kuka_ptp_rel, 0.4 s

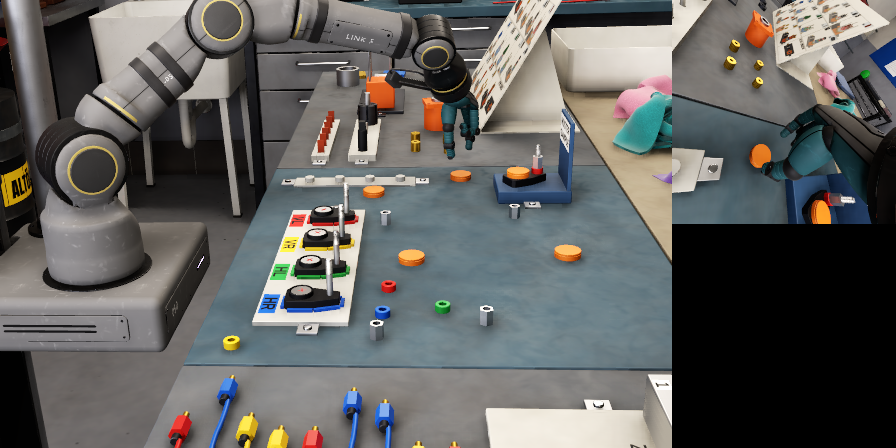R joints -35 46 -21 62 46 49 -54, 579 301 54, 0 0 -100, 56 83 0, 28, tips 12 11 104, 13 67 105, 6 36 62. Torso joints 470. Base. Camera 504 -1091 469, -9 93 -37, 100 8 -4

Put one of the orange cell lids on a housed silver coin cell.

PTP_REL {A1 0.12, A2 -0.12, A3 0.03, A4 0.13, A5 0.02, A6 0.04, A7 -0.15}
GRIP(28.4)
